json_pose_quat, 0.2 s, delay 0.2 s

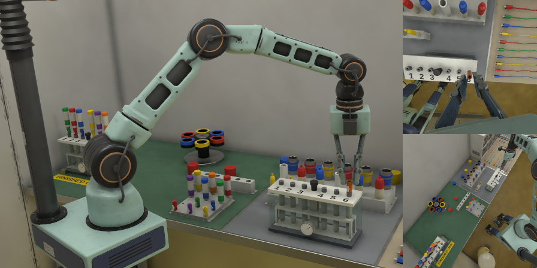R 543 -308 1052, 0 -1 -100, 58 -81 1, 20. Base. Camera -589 -1055 1640, 62 72 -32, 74 -67 -7
{"arm": {"position": [0.543, -0.308, 1.052], "rotation": [0.007, 0.952, 0.306, -0.001], "gripper": 0.020}, "base": [0.000, 0.000, 0.000]}

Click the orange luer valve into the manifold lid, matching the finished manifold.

{"arm": {"position": [0.543, -0.308, 1.061], "rotation": [0.007, 0.952, 0.306, -0.002], "gripper": 0.019}}
